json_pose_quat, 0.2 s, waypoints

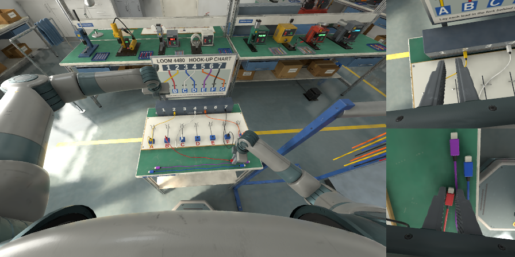R 433 -259 817, 0 0 -100, -99 14 0, 19. L 733 187 1061, 50 3 -87, 7 -100 0, 19. Base. Head 0 54. Camera 128 0 1594, 58 0 -82, 0 -100 0
{"right": {"position": [0.433, -0.259, 0.817], "rotation": [0.001, 0.657, -0.754, 0.002], "gripper": 0.019}, "left": {"position": [0.733, 0.187, 1.061], "rotation": [0.008, -0.965, -0.032, -0.259], "gripper": 0.019}, "base": [0.000, 0.000, 0.000], "head": [-0.001, 0.950]}

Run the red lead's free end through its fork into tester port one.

{"right": {"position": [0.433, -0.258, 0.817], "rotation": [0.000, 0.657, -0.754, 0.003], "gripper": 0.000}, "left": {"gripper": 0.032}, "head": [-0.002, 0.950]}
